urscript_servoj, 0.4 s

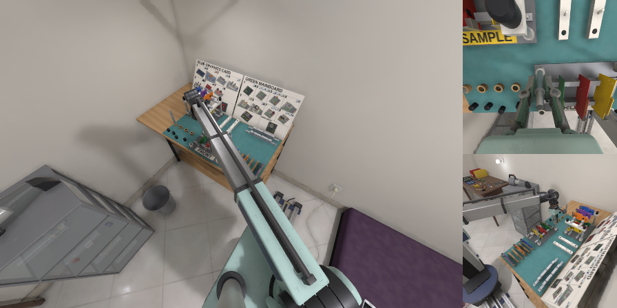R joints -60 90 217 212 -8 -85 61, 526 774 106, 16 0 -99, 0 -100 0, 14. Torso joints 647. Base. Camera 15 210 826, 47 32 -82, 56 -83 0
servoj([-1.0542, 1.5629, 0.217, 0.212, -0.1393, -1.4804, 1.0599])
rq_move(217)
set_torso([0.647])
set_base([0.000, 0.000, 0.0000])

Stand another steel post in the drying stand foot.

servoj([-1.0542, 1.5608, 0.218, 0.212, -0.1392, -1.4786, 1.0601])
rq_move(176)
